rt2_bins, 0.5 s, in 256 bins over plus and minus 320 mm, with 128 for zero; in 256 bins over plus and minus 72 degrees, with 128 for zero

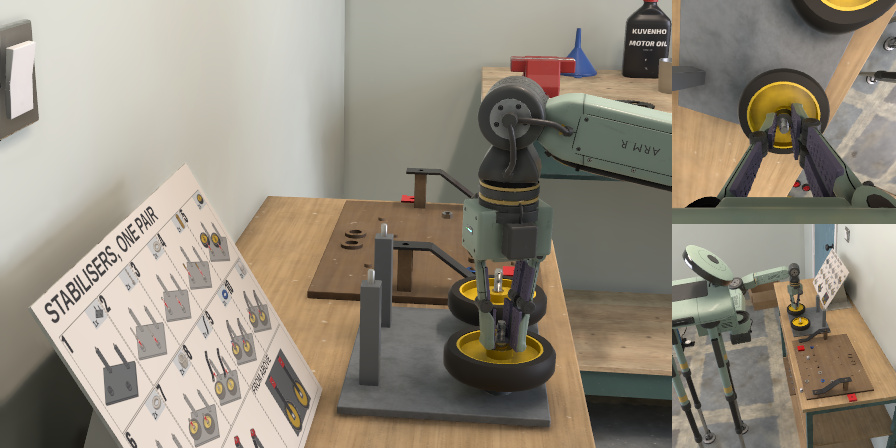R 619 298 84, 0 0 -100, -97 -24 0, 18. Base. Camera 785 1391 551, 2 -95 -30, -100 -2 0

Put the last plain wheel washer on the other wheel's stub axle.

0 128 128 130 128 128 128 196 128 128 128
